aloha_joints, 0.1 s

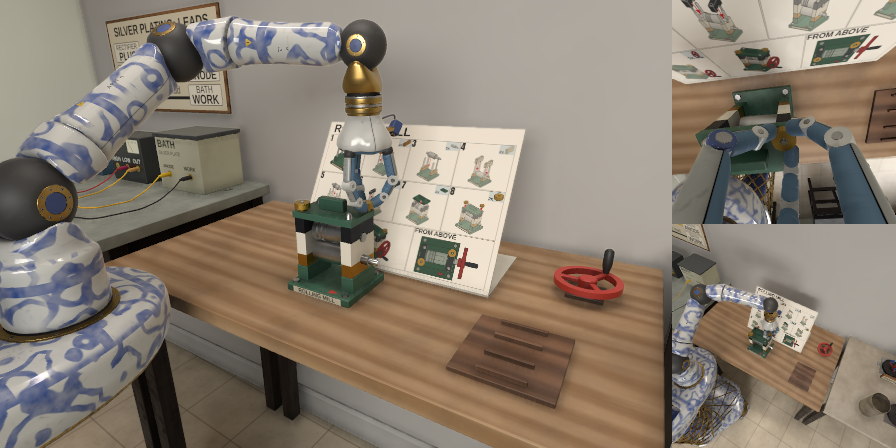R joints -12 56 -85 90 57 86 52, 458 -284 163, 1 0 -100, -61 -79 -1, 20, tips 0 -18 145, 17 1 144, -10 17 145. Torso joints 473. Base. Camera -170 -658 383, 77 54 -33, 56 -83 -4
[-0.201, 0.976, -1.476, 1.567, 0.987, 1.496, 0.911, 0.14, 0.000, -0.018, 0.145, 0.017, 0.001, 0.144, -0.010, 0.017, 0.145, 0.473, 0.000, 0.000, 0.000]

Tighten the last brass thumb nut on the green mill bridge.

[-0.208, 1.000, -1.514, 1.570, 1.012, 1.523, 1.042, 0.17, 0.001, 0.012, 0.126, -0.023, -0.004, 0.117, 0.015, -0.020, 0.113, 0.472, 0.000, 0.000, 0.000]
